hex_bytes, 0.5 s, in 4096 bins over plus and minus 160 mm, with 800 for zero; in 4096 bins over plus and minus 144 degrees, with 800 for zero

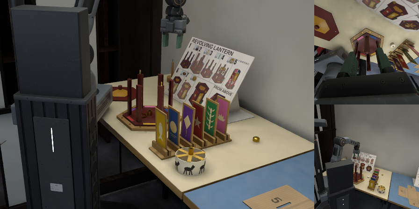R 72 369 1605, -4 100 -7, 92 0 -40, 48. Base. Camera 1449, 1 37 93, 100 -2 0

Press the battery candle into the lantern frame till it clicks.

4DBBDEB1A80B7DD87C7D9800800800
